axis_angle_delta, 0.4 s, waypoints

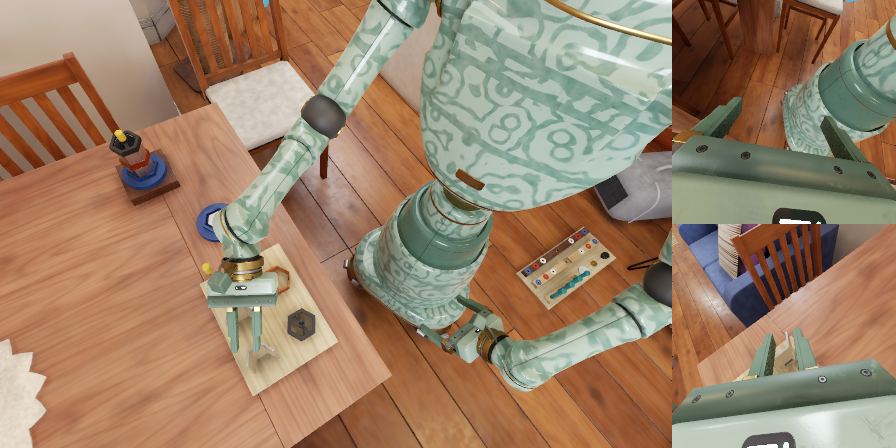R 650 -141 884, 62 54 -57, 65 -76 0, 26. L 308 127 701, -21 -74 -64, -96 27 0, 110. Base. Camera 666 28 1544, -40 -26 -88, -62 78 5

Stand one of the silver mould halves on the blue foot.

right position: 1.5 1.4 -3.3; rotation: -0.56 0.43 -0.71 0.4
left position: 0.0 0.0 -0.1
base: 0.0 0.0 0.0
